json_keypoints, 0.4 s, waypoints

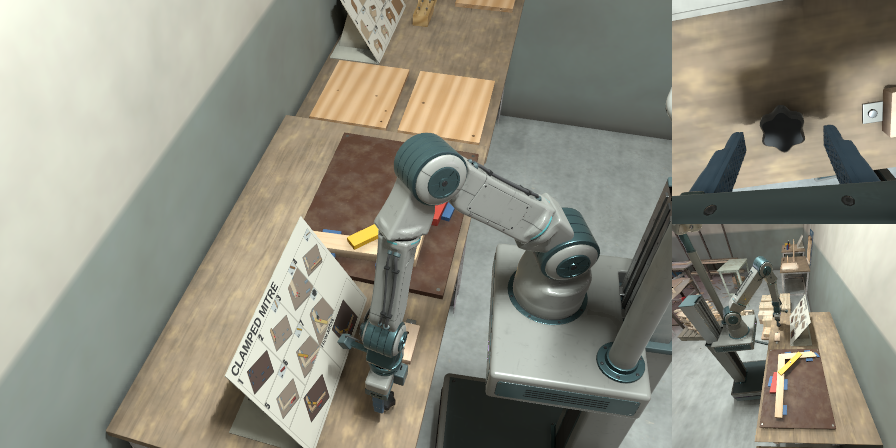R 376 220 54, -1 -1 -100, -18 -98 1, 69. Base. Camera 273 906 1346, 17 -65 -74, -98 -20 -5
{"arm": {"points": [376.6, 221.2, 173.9, 383.6, 264.4, 53.6, 367.8, 176.5, 54.2]}, "base": [0.0, 0.0, 0.000]}

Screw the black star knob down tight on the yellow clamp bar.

{"arm": {"points": [376.5, 221.5, 145.9, 383.9, 265.0, 25.7, 368.1, 177.0, 26.1]}}
